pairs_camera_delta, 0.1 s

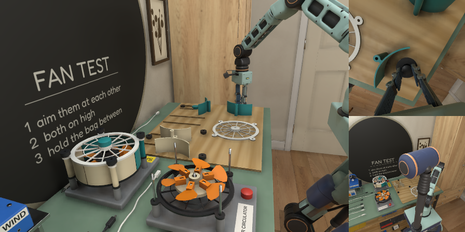R 353 -59 1215, 7 93 36, -33 -32 89, 31. Base. Camera 442, -6 -93 -36

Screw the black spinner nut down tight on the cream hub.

position x=+0 y=-4 z=-1 grip=-31
